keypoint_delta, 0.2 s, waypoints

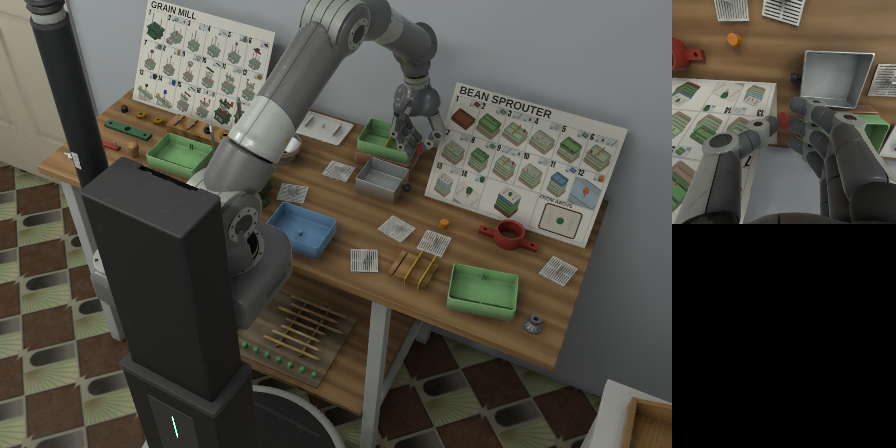R 232 1134 1442, 14 99 -2, -88 13 46, 13, tips 0 -19 175, 30 14 178, 0 17 178, -30 17 178. Base. Camera 1282, 1 70 71, 100 -2 0

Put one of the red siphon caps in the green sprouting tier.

R484511611505499503512500497t500502500i500499499m500498500r500499500
